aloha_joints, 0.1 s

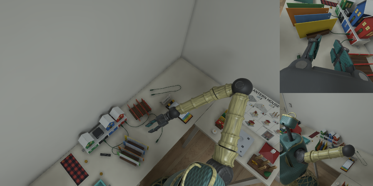R joints 130 48 24 130 30 -14 51, 569 -93 114, 12 83 -55, 99 -14 1, 40. Torso joints 607. Camera 165 253 1568, 42 -27 -87, -53 -85 0
[2.265, 0.846, 0.424, 2.275, 0.518, -0.246, 0.886, 0.36, 0.607]

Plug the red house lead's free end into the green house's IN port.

[2.357, 0.758, 0.260, 2.229, 0.386, -0.551, 0.841, 0.36, 0.606]
